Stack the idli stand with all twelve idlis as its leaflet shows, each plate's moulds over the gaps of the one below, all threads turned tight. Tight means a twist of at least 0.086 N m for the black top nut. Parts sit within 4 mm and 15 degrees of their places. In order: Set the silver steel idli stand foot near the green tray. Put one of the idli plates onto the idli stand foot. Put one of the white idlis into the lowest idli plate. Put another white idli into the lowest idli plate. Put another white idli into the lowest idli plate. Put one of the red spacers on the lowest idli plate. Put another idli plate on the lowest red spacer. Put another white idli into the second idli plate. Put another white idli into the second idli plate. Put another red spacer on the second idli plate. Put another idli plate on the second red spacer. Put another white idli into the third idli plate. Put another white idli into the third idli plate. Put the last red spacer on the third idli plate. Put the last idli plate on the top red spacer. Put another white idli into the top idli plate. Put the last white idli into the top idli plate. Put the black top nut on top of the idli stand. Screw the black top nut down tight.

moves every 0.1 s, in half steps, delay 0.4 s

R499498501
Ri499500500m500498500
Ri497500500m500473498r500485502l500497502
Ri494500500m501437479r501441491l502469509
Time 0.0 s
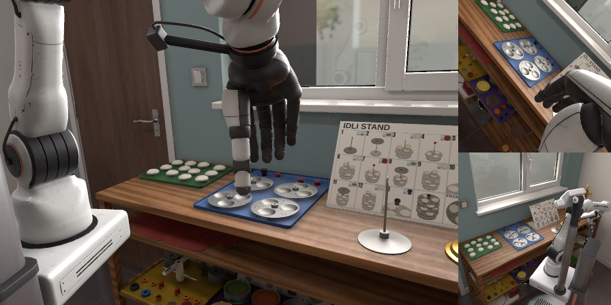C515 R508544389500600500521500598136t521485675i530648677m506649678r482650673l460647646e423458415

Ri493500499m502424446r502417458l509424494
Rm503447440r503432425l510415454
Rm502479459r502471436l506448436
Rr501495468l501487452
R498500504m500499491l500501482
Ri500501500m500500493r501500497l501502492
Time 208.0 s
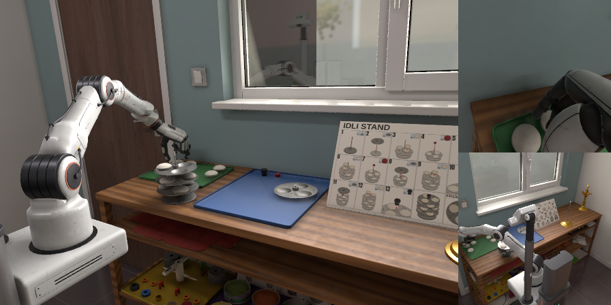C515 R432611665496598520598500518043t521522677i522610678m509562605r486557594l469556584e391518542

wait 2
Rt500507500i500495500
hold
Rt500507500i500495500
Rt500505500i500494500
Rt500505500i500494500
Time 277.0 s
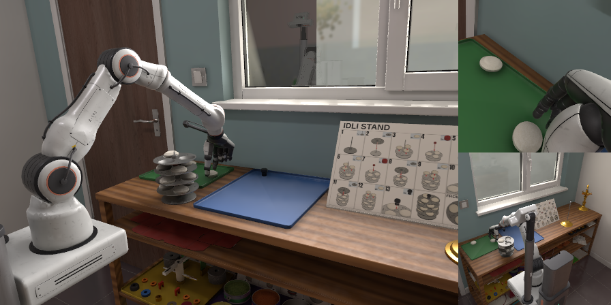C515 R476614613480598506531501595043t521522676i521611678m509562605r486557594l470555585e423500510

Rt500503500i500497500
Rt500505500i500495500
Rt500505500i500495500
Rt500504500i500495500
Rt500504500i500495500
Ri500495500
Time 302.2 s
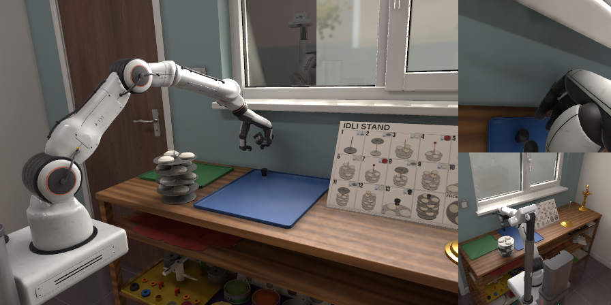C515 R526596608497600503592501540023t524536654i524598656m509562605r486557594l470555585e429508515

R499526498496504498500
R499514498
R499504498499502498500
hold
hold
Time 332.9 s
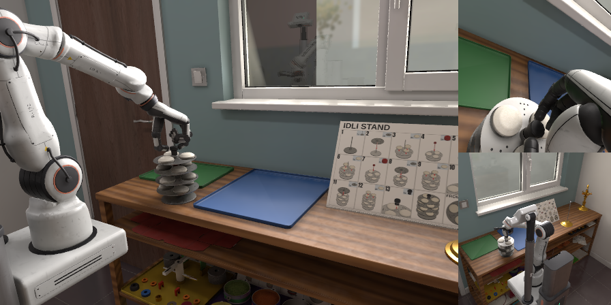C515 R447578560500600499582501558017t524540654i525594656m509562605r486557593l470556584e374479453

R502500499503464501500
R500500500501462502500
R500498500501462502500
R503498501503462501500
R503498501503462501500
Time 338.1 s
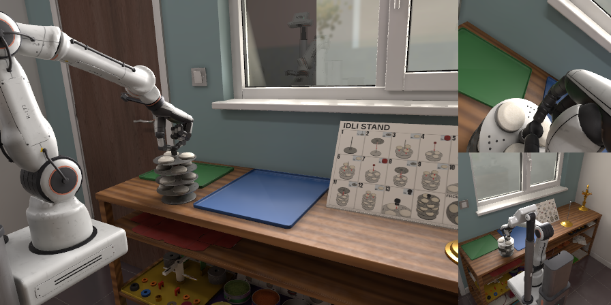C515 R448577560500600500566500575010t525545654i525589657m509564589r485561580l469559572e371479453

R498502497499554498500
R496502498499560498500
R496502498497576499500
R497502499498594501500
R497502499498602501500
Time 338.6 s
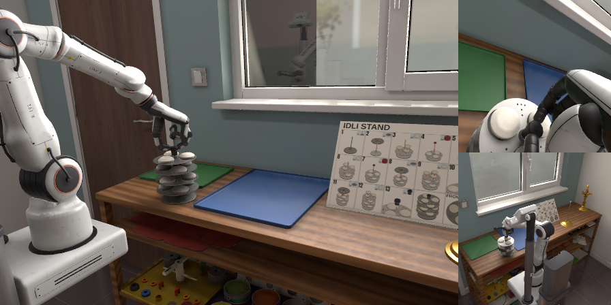C515 R447577560499600500588500548010t525545654i525589657m509564589r485561580l469559572e375479453

R497500499497606502500
R497500502497608502500
R497502502497608502500t500509496
R498502501498606504500
R498502501499606503500
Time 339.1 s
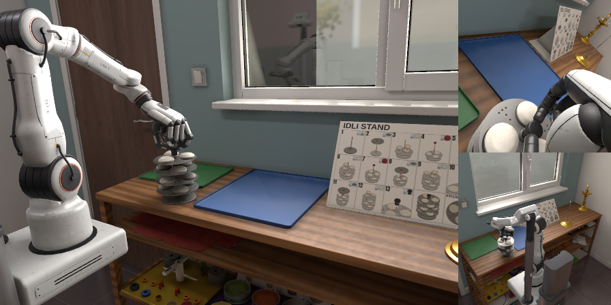C515 R447577560500600502595500469011t526544654i525588657m509564589r485561580l469559572e383477471

R498502501499606503500
R499502503499606503500t500509497
R501500502499606503500
R501500502501608502500
R501500502502604503500
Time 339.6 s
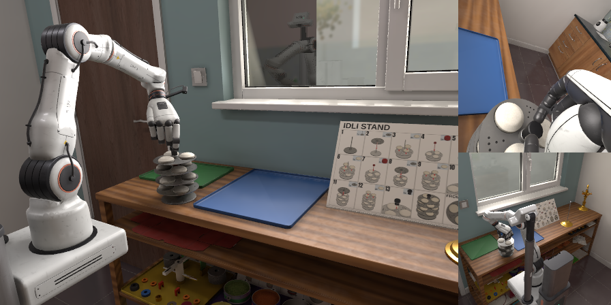C515 R447577560501600500524500403011t525544654i525588656m509564589r485561580l469559572e395484499

R502500499502600503500
R502500499501586502500
R502500499503570501500
R499500498504540500500
R499500498
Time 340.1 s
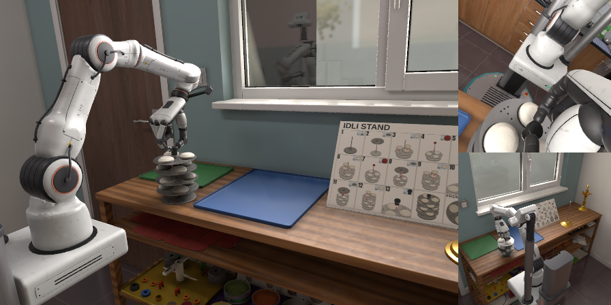C515 R447577561501600499431500427011t525544654i525588656m509564589r485561580l469559572e408490506

R499500498503502501500
hold
hold
Rt501507497i502491496
Rt500503499i500497499
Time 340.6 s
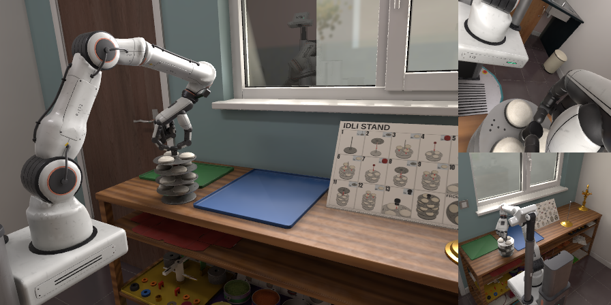C515 R447578561500600499404500471011t524544655i525588656m509564589r485561580l469559572e411489500

Rt500499500i500501500
Rt500499500
Rt500498500i500502500
Rt500497500i500502500
Rt499496500i499503500
Rt500498500
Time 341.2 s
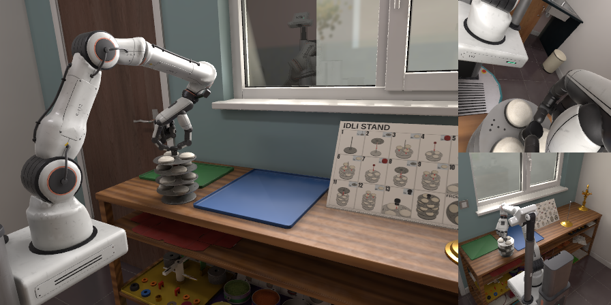C515 R447578561500600500404500472013t524543655i525589657m509564589r485561580l469559572e411489500

Ri500502500m500498507r500497504l501498505
Ri500501500m500497510r501495506l500498504
R501498497500496500500m500498511r501498508l500497508
R499498498500476500500m500500509r501499505
R499498498500450500500r500499504l501500504
R499500498500424500500m500501503r499500503l501500502
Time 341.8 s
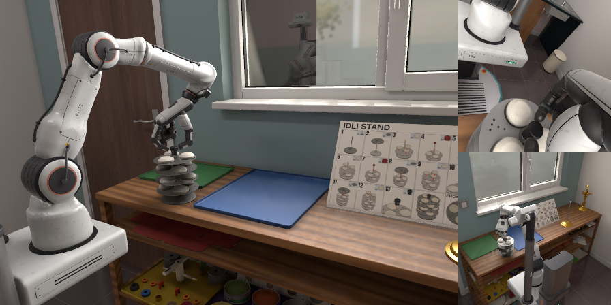C515 R447578561500600500404500472017t524539654i524593657m509562593r486559582l469558575e411489500

R498500497500406500500m500500502r499500503l501500503
R496500498497398499500r500500503
R498500497496394498500r500500503
R500500496498394497500
R500498496498394497500r500501501
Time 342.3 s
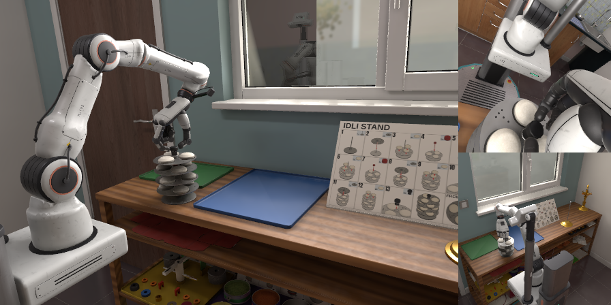C515 R447578561500600501420500440017t524539654i524594657m509562604r486556590l469556582e410490504

R500496496498394497500
R500498496499394498500
R500498496499394498500
R502496496499394498500
R502496496501394497500
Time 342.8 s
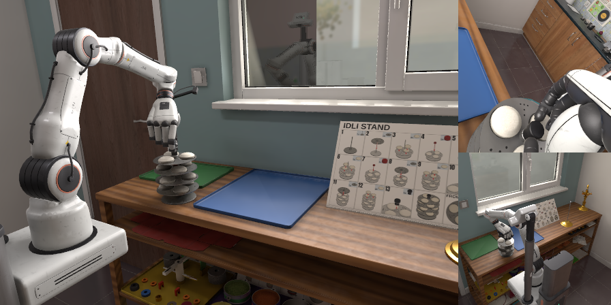C515 R447578561499600501516501401017t524539654i524594657m509561605r486557594l470556584e398486502

R501496494502394499500
R500498496502394499500
R501498497503398498500
R501498497503414498500
R501496497504432500500
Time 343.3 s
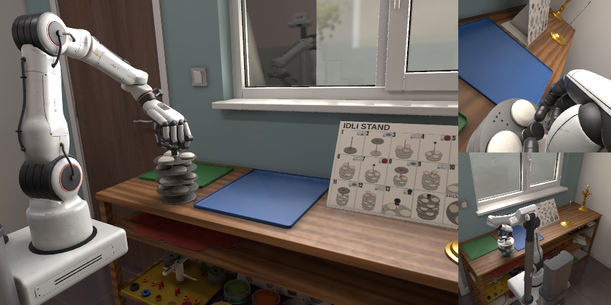C515 R447578560499600499587500451017t524540654i524594657m509561605r486557594l470556584e386478480

R501498497504442500500
R501498497504446500500
R502498499503452501500
R502496499503460501500
R502498499503464501500
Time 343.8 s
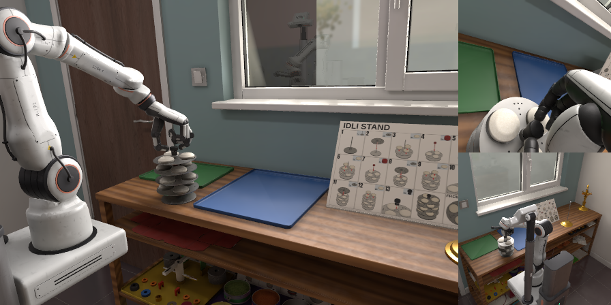C515 R447578560499600498592502540017t524540654i524594657m509561605r486557594l470556584e377478456

R502500499503464501500
R502500499503464501500
R502498499503464501500
R502498499503462501500
R500500500501462502500
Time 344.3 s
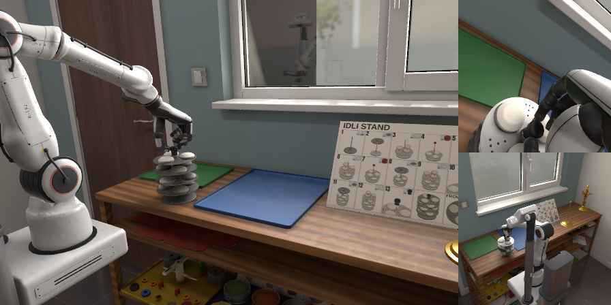C515 R447578560500600499568501573017t524540654i524594657m509561605r486557594l470556584e372479453

R500500500501462502500
R503498501503462501500
R503498501503462501500
R500498500501456502500
R500500500501446502500
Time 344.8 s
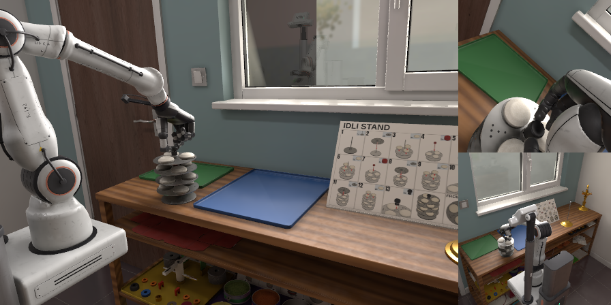C515 R447578560500600499538501592017t524540654i524594657m509561605r486557594l470556584e372479457

R503500501501440502500
R503500501499434503500
R502500499499422503500
R502500499499410503500
R500500500497404502500
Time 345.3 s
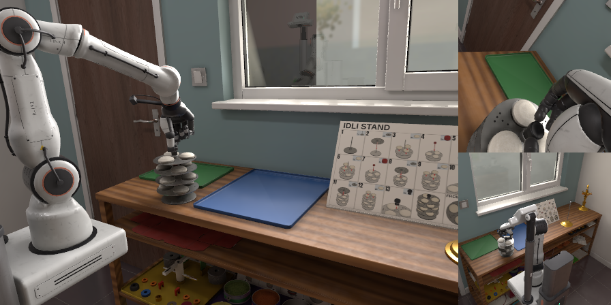C515 R448578560501600500494500600017t524540654i524594657m509561605r486557594l470556584e378477464

R500500500497402502500
R500500500498412504500
R500502500495430503500
R500502500495460503500
hold
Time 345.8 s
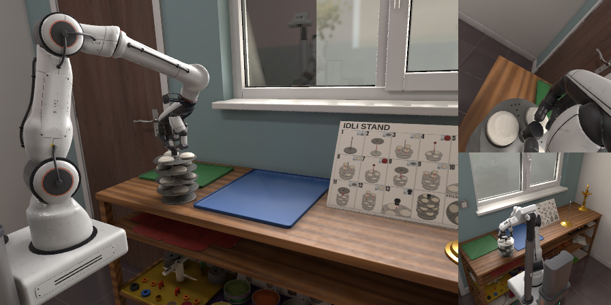C515 R448577561502600501423501564017t524540654i524594657m509561605r486557594l470556584e397479479

hold
hold
Rt500502500i500498500
Rt500505500i501495500
hold
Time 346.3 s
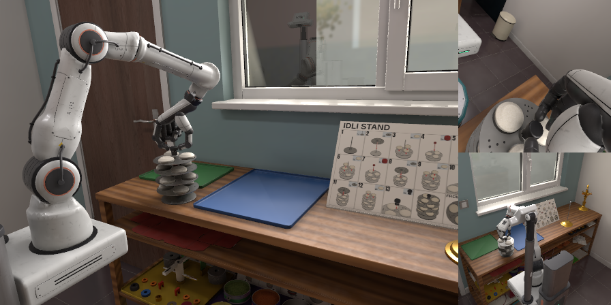C515 R448578561500600500403500526017t524540654i524594657m509561605r486557594l470556584e407484490

Ri501495500
Rt500499500i500497499
Rt501506497i501491496m500500497r500500497l500500498
Rt501514494i502485492m500499495r500500496l501500496
Rt502515493i503484491r500500496l501501496
R499498498500502500500t501516494i503484492m500500495r500500496l501501496
R499498498500524500500t502514495i503484493m500500495r500500496l501501497
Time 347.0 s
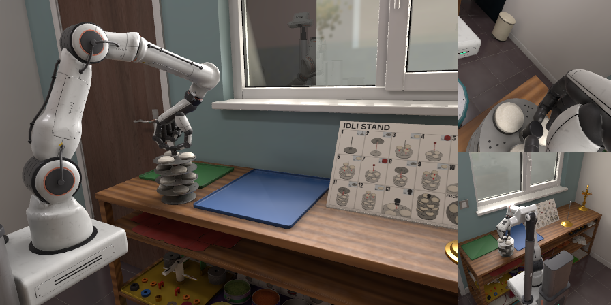C515 R448578561499600500404500527011t524543655i525589657m509561605r486557594l470556584e408484491

R500498496500550500500i503485493m500500496r500501496l501501497
R500498496502576499500t501513495i502486494m500500496r500501496l500501497
R500498496502596499500t501512495i502487494m500500496r499501496l500501497
R500498496502600499500t501511496m500500496r499501496l500501497
R500498496503596498500i502488495m500501497r499501497l500501497
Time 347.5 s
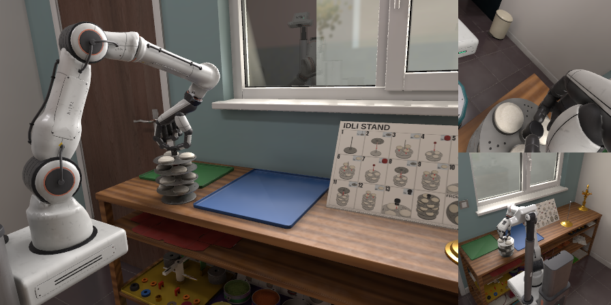C515 R448578561500600499406500534009t524544654i525588656m509561598r486557587l470557578e407484489

R498498494503588498500t502510496i502489495m500502498r500502497l500501498
R498498494503574498500m500502498
R498500497503566498500m500502498r500502499
R497500495502560496500t502509496i502490495r499502499
R497500495501550497500i502490496
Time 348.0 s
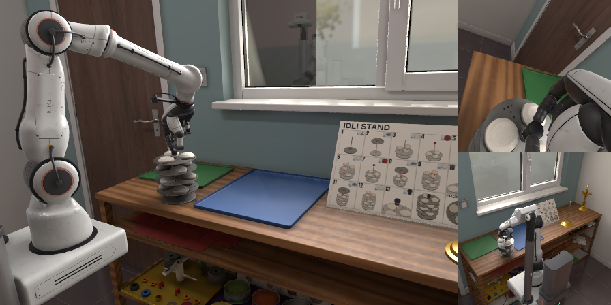C515 R448578561499600498453502588009t524544654i525588656m509561592r486558582l470559574e389478473

R498500497501540497500
R498500497501538497500
R497500495501538497500
R497500495499538498500
R498500497499538498500
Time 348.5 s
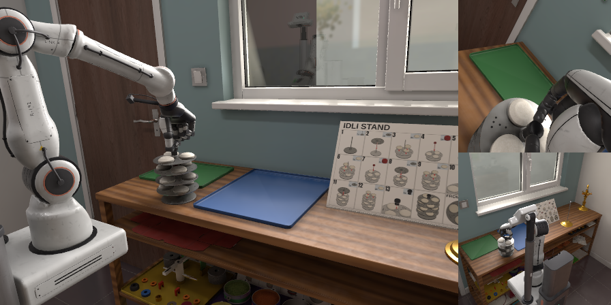C515 R448578560499600499522501598010t524545654i525588656m509564589r486561580l469559573e375478461

R498500497499538498500
R497500495499536498500
R498502497499536498500
R498500497499536498500
R498500497499538498500
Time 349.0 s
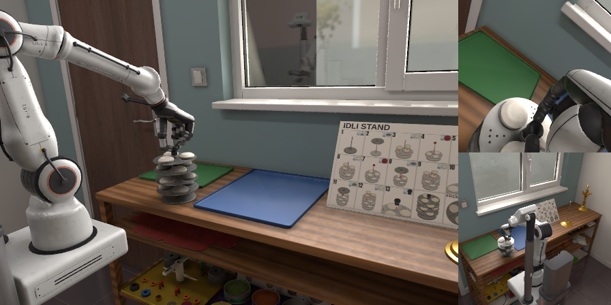C515 R448578560499600499555501583010t525545654i525588657m509564589r485561579l469560573e371479455

R498500497499544498500
R498500497499550498500
R498500497499554498500
R498500497499558498500
R499500498498576501500
